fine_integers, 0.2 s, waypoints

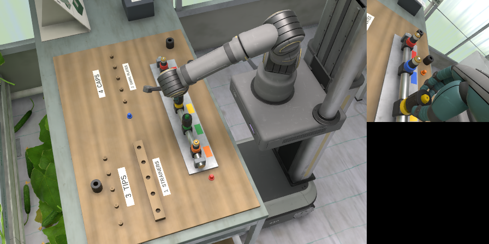R 393 -10 106, 0 0 -100, -56 -83 0, 23, tips 14 21 105, 20 57 105, 5 56 105. Base. Camera 626 766 1135, -17 -54 -82, -95 30 0
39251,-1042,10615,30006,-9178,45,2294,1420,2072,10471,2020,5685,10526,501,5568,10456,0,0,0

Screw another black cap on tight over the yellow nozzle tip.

39341,-883,10586,26788,-16404,-98,834,1583,3499,10125,1921,4996,10365,480,4926,10219,-12,-11,0
